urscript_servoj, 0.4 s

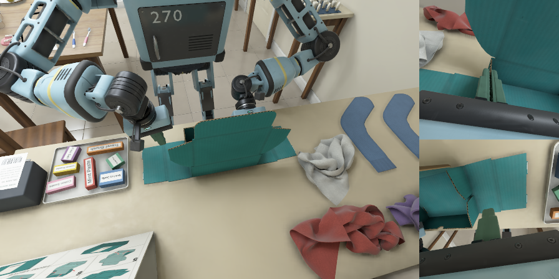R joints 74 38 -66 111 75 -91 66, 412 -131 116, -9 20 -98, -1 -98 -20, 0. L joints 59 42 -94 119 -33 -80 100, 455 161 63, 94 -1 -35, -1 -100 1, 2. Torso joints 469. Base. Camera 805 -91 627, -57 16 -80, 23 97 2
servoj([1.2887, 0.6711, -1.1602, 1.9343, 1.3093, -1.5879, 1.1439]) # right
rq_move(255) # right
servoj([1.0296, 0.7417, -1.6462, 2.0795, -0.5675, -1.3913, 1.7529]) # left
rq_move(250) # left
set_torso([0.469])
set_base([0.000, 0.000, 0.0000])

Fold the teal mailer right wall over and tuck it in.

servoj([1.0989, 0.9821, -1.0028, 1.9504, 1.4530, -1.2749, 0.7944]) # right
servoj([1.0188, 0.7700, -1.6569, 2.0683, -0.6091, -1.3370, 1.8727]) # left
rq_move(254) # left
